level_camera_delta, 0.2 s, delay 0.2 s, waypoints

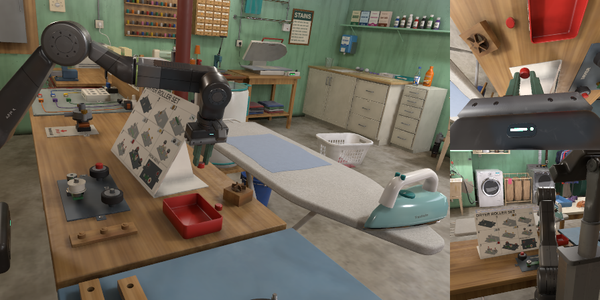R -38 379 948, -12 97 23, -88 1 -47, 21. Base. Camera 501, 3 34 94, 100 -9 0

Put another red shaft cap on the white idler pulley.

R455417488500500500479 B500500500
